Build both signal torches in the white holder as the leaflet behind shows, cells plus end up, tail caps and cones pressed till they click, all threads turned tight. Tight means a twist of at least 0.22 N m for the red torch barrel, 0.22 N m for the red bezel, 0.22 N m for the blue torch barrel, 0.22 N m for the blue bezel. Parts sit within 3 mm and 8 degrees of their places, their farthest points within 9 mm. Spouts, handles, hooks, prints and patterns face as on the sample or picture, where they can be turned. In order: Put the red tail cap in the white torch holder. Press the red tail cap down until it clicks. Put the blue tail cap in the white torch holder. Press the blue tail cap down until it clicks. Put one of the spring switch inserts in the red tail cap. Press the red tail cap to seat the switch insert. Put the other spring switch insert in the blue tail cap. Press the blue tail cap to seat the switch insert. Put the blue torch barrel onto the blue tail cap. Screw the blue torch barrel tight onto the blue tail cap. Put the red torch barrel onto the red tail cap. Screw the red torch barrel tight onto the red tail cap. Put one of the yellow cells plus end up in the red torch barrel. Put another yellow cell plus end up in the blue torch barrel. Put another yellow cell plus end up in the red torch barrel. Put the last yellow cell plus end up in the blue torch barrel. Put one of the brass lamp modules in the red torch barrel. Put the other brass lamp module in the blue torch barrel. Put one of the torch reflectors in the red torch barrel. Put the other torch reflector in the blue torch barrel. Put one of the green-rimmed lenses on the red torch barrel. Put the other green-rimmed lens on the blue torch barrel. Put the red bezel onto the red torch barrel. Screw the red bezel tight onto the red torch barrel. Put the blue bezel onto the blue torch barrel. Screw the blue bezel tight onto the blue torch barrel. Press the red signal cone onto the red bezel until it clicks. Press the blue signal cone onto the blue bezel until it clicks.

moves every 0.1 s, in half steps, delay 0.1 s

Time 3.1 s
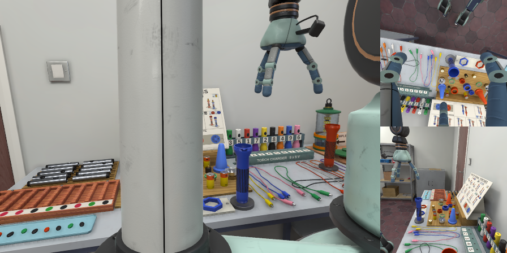C511 R555504385500600499401500515142t500418647i571541647m429541647e554394313

hold
B501500504
B502499513
B504499526
B507498539
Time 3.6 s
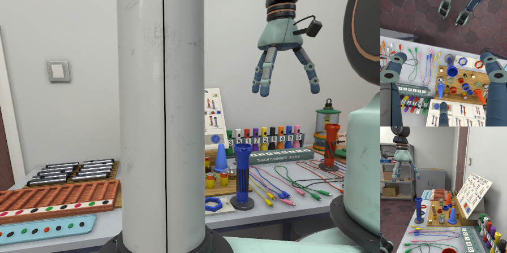C511 R552504385500600499401500513142t500418647i571541647m429541647e554394313

B509498550
B510498560
B511497567
B512497572
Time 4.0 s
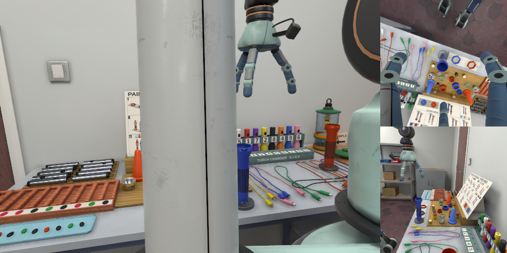C511 R540504388500600500400500497142t500418647i571541647m429541647e554394316

B513497575
B513497575
B512498571
B511498567
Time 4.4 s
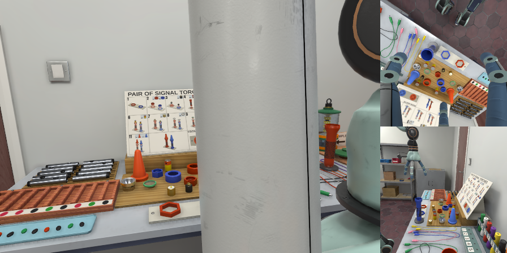C511 R522504388501600500403500474142t500418647i571541647m429541647e552394321

B510498559
B508498550
B506498540
B504498527
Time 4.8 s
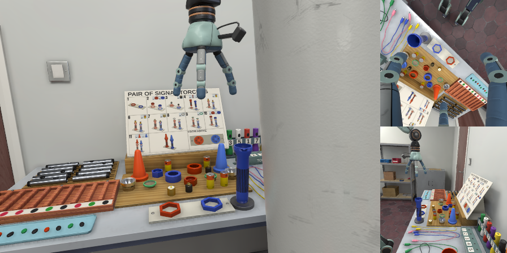C511 R509504385501600500409500458142t500418647i571541647m429541647e549394325

B503499514
hold
hold
hold
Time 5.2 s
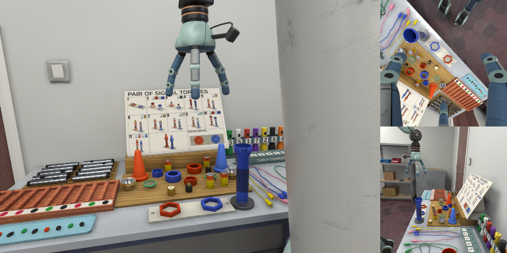C511 R506504385501600500411500454142t500418647i571541647m429541647e548394326

hold
hold
hold
R500482500t500505500i495497500m505497500
R500458500t500512500i490494500m510494500
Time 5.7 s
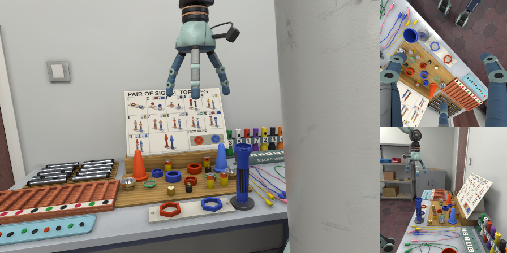C511 R506504385500600500411500454142t500418647i571541647m429541647e548394326

R496432501500506500500i490494500m510494500
R493412504500514500500t500510499i491495499m509495499
R486400508500518500500t500507500i491495500m509495500
R478400512500520500500t500506500i490495500m510495500
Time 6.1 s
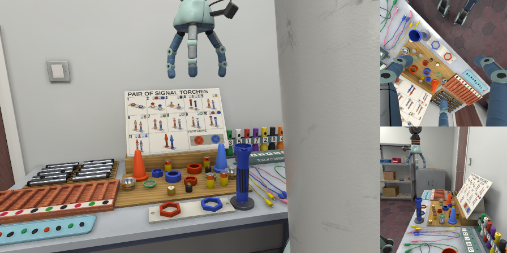C511 R505490385500600500409500459122t500430647i560534647m440534647e552393321

R469410523500522500500t500505500i490494500m510494500
R460424536498522501500t500506500i490494500m510494500
R456464550498522501500t500507500i490494500m510494500
R454504558500522500500t500508500i490494500m510494500
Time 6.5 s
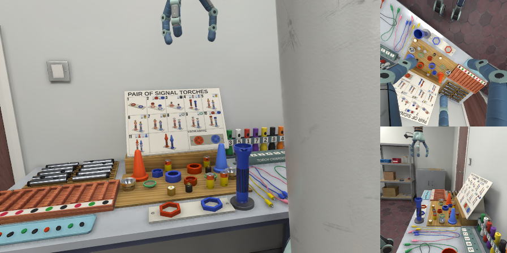C511 R499470390500600500403500474100t500438647i548528647m452528647e551393322

R463544562500524500500t500508500i490494500m510494500
R474570563500526500500t500509500i490494500m510494500
R485586560500528500500t500509500i489494500m511494500
R494594554500530500500t500509500i490494500m510494500
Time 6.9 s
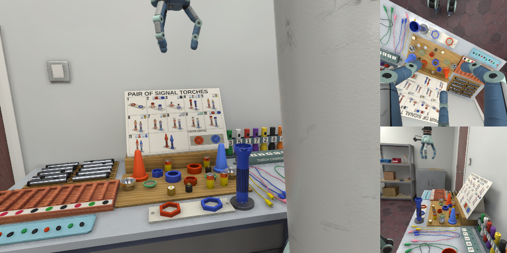C511 R491477403501600499400501492076t500447647i537521647m463521647e541397335

R501598548502530501500t500512500i495497500m505497500
R505600542502530501500t500512500i496498500m504498500
R511598539502530499500t500512500
R513598538502530499500t500503499i493496498m507496498
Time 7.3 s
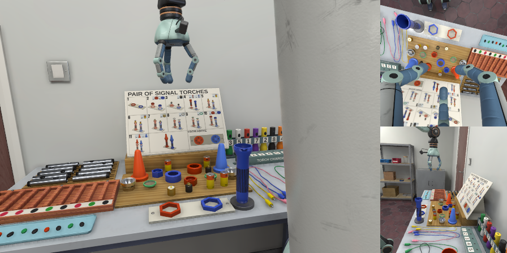C511 R490499414500600499401500515054t500461647i529517647m471517647e535404347

R513600534502530499500t500513496i481489492m519489492
R515600531500530500500t500505499i494496498m506496498
R516600529501528502500t500514496i488493495m512493495
R516600527502526501500t500496502i511506504m489506504
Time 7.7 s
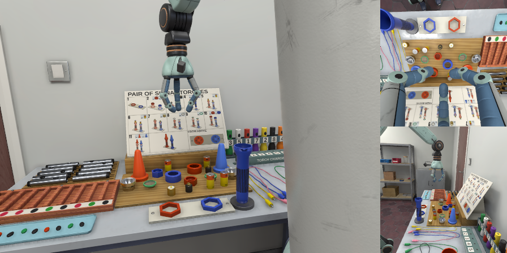C511 R494521421501600499407501537027t500472644i516509642m484509642e530412359

R515602525502526499500
R514602521502524499500
R514602519500522500500t500497501
R512600515500522500500
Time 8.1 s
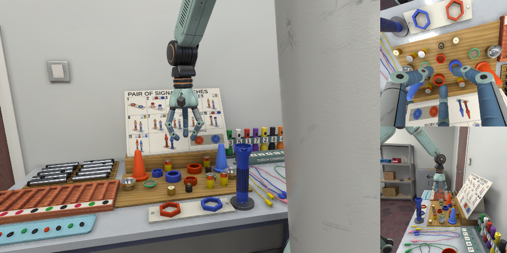C511 R497543427501600499416501555043t500469646i525514646m475514646e526423370

R511600511502520501500
R508594508502514501500
R504568505500508500500
R502548501
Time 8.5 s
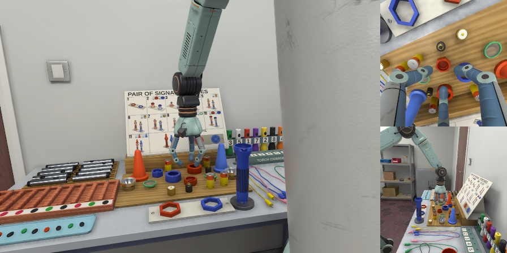C511 R499565430500600499425501566046t500469646i527515646m473515646e523436380

R500522500
hold
hold
hold
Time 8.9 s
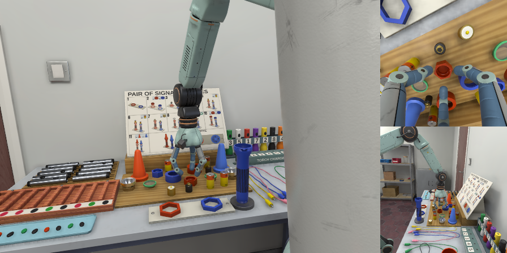C511 R499571430501600499426501567046t500469646i527515646m473515646e522440382

R500514500502500499500
R500526500
R498526501
R498520501500498500500
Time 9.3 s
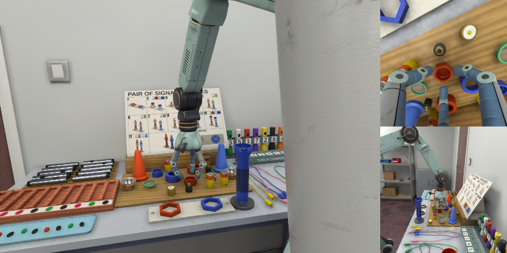C511 R499575430501600500426501567046t500469646i527515646m473515646e521442383

R500516500
R502514499
hold
hold
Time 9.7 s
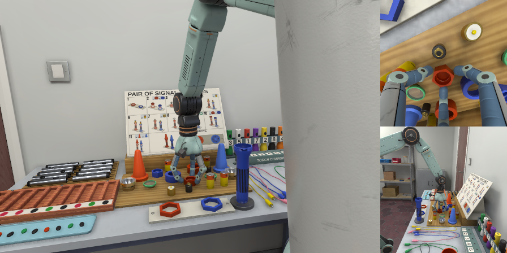C511 R499578430501600500425501566046t500469646i527515646m473515646e521445384

hold
hold
Rt500505500i496498500m504498500
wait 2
Rt500505500i496498500m504498500
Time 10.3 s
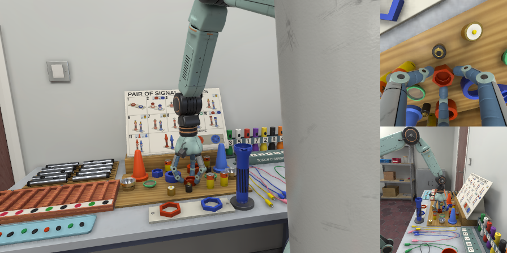C511 R499578430501600500425501567041t500472647i524514646m475514646e521445384

Rt500501500i499499500m501499500
Rt500507498i492495497m509495497
Rt500512494i484491492m516490492
Rt500516493i480488489m521488489
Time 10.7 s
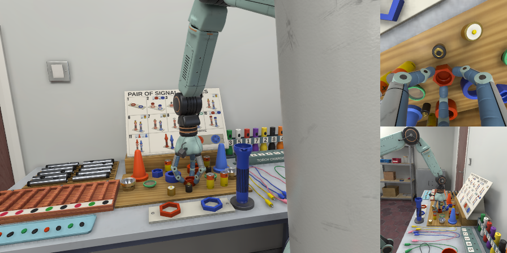C511 R499578430501600500425501567038t500473647i523513647m477514647e521445384

R500494500
R499482498i482489491
R498464492500504500500
R493446483500508500500
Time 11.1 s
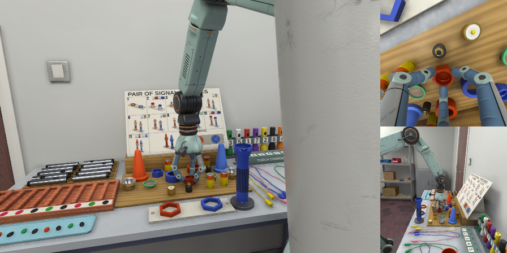C511 R499576430501600500425501567034t500475646i521513645m478512646e521444384

R486442464500514500500
R479452439500518500500
R475468424500522500500
R472488412498524501500
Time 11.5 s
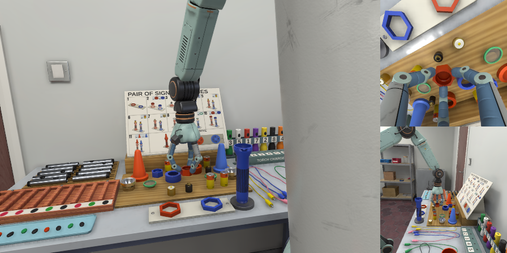C511 R497565422501600501432500574034t500475646i521513645m478512646e521433376

R471506410498524501500
R472520412500524500500
R471528417500522500500
R475534424498520501500
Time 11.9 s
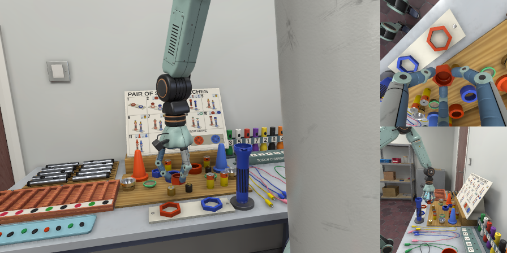C511 R490566403501600501447500585034t500475646i521513645m478512646e516427369

R482536443498514501500
R489532466
R493522483498502501500
R498510494
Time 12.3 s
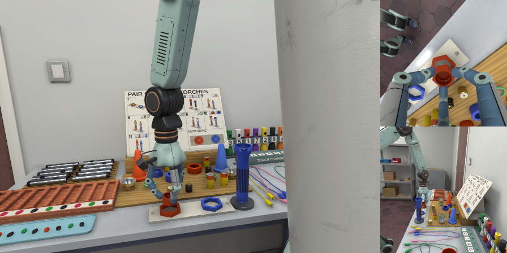C511 R486573390501600500456500590034t500475646i521513645m478512646e510430366

hold
hold
hold
R502502499500492500500
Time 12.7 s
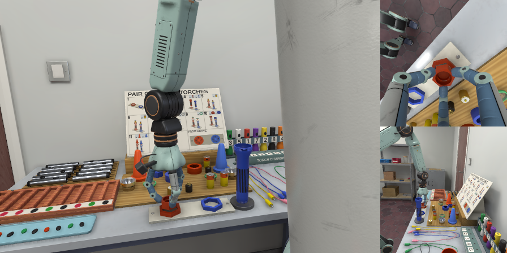C511 R486574389501600500456501590034t500475646i521513645m478512646e509431367

R502506499500484500500
R502508499500486500500
R501510502
R500510500i483488491m520490490
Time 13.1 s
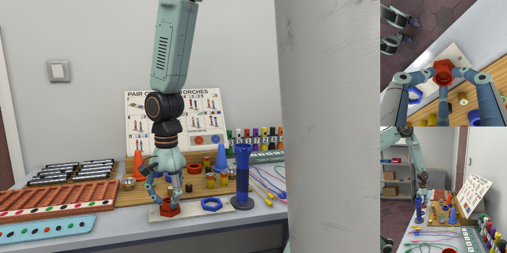C511 R486575389501600500449501586034t500475646i521513645m478512646e509432367

R500510500
hold
hold
hold
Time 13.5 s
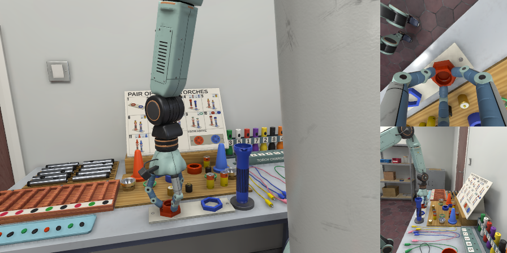C511 R486577389501600500449501586034t500475646i522512645m478513646e508433368

Rt500508497i491494496m510495496
Rt500501500i499500500m501500500
Rt500498500i502501500m498501500
Rt500496500i503502500m497502500
Rm497501500
Ri502501500
Rt500498500i502501500m498501500
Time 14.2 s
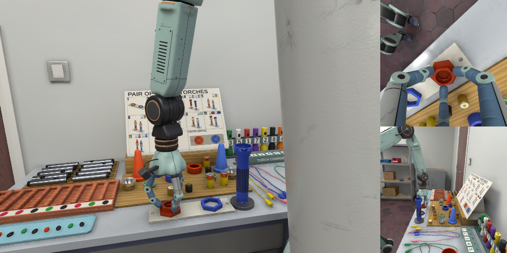C511 R486577389501600500449501586041t500471646i525514646m475514646e508433368

hold
R500494500t500498500
R500482500m499501500
R500480500i501501500
R500488500i501501501
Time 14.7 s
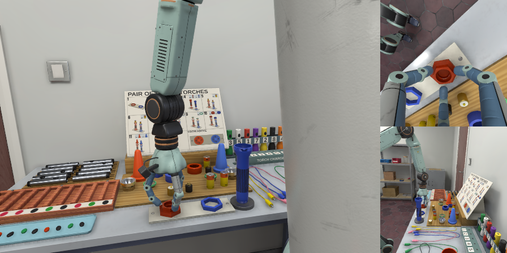C511 R486576389501600500449501586046t500469646i527515646m473515646e509432367

hold
hold
Rt500504500i496498500m504498500
hold
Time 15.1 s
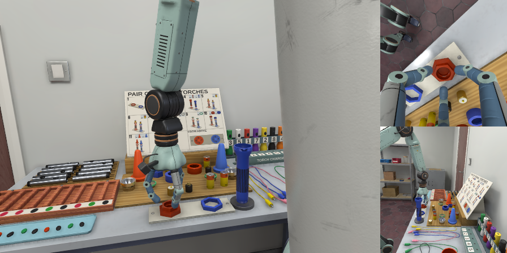C511 R486574389501600500449501586047t500468646i528516647m473516646e509431367

Ri495497500
Rt500504500i496497500m504498500
Rt500504500i496497500m504498500
Ri496497500
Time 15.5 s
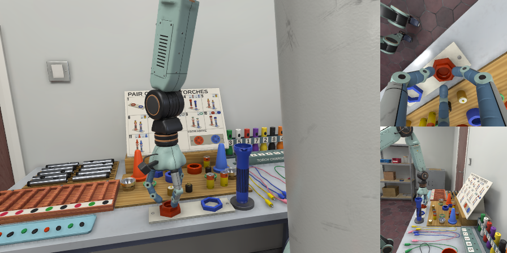C511 R486574389501600500449501586037t500473646i522513647m477513646e509431367

Rt500504500i495498500m504498500
Rt500504500i495498500m503498500
Ri495498500m503498500
Rt500504500i496497500m504498500
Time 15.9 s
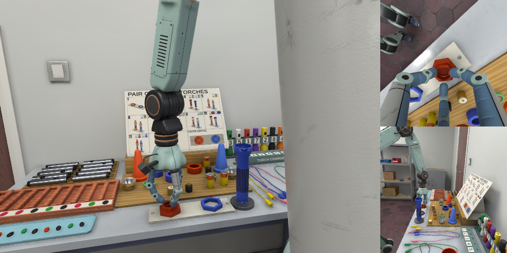C511 R486574389501600500449501586027t500478646i517510647m481511646e509431367

Rt500504500i496497500m504498500
Ri495497500m504498501
Rt500504500m504497500
Rt500504501i495497500m504497500
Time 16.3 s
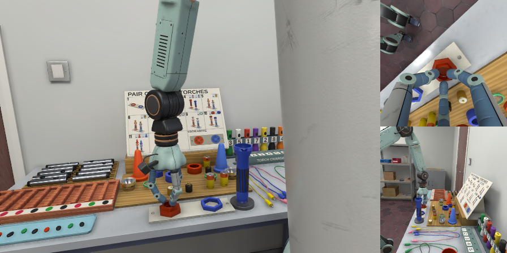C511 R486574389501600500449501586017t500482646i513507647m485509647e509431367

Ri495497500m505497500
Rt500504500i495497500m504497500
Rt500506500i495497500m505497500
Rt500506500i495497500m505497500
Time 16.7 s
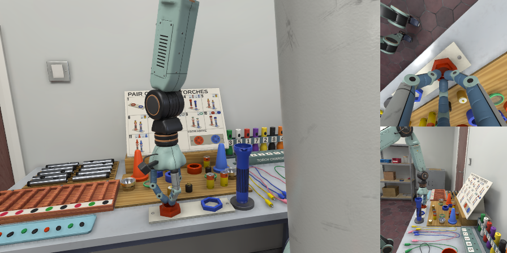C511 R486574389501600500449501586006t500487647i507504647m490506647e509431367

Rt500505500m505497500
Rt500506499m505497499
R500502500t500505498i493496496m506497497
R500512500t500505497m507496496
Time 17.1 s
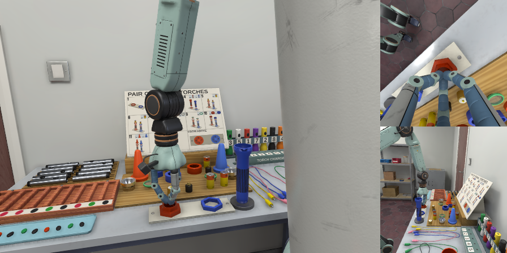C511 R486574389501600500449501586000t500492648i506503648m493504648e509431367

R500522500502500499500t500505497
R500526500
R500524500t500505498
R502526499t500511495i486492491m514493492
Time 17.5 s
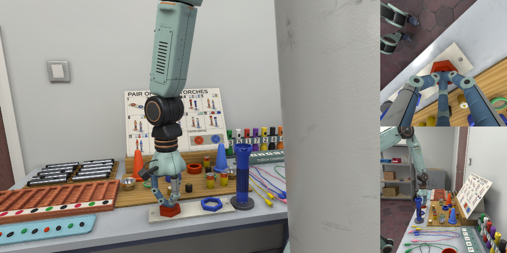C511 R486578389501600501449500586000t500492647i505502648m494502647e508434368

R502532499t500519490i477488483m522488484
R502534499t500523486i473485477m527486479
R501530498
R502516499
